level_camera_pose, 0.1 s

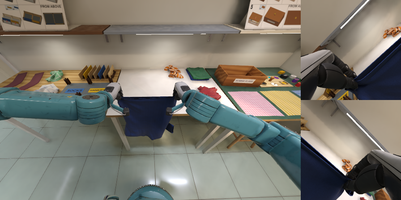R 126 346 358, 0 91 42, -2 -42 91, 0, tips 13 43 125, 22 50 126, 2 52 126. L -150 346 353, -1 90 43, 2 43 -90, 0, tips 13 -45 125, 23 -52 126, 1 -50 127. Base. Head -1 46. Camera 1339, 0 72 70, 100 0 0
R532587340500591542498458591000t500500500i500500500m500500500 L463586338499590543502543410000t500500500i500500500m500500500 B500500500 E500500

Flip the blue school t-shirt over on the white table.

R532594344499590543498457590000t506532484i497478489m503488493 L462594343t506466483i495524488m504513492
